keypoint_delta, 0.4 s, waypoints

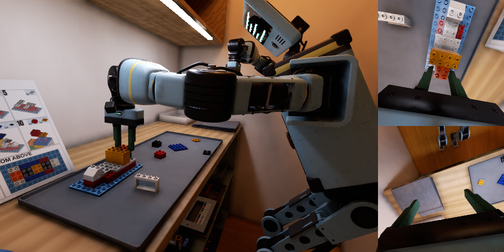R 243 -1 1102, 1 100 0, -46 0 -89, 110. L -192 207 583, 0 100 -1, -95 0 32, 39. Camera 1125, 1 22 98, 100 -6 0

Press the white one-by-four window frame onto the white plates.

R500501500 L500483500500500500500500500
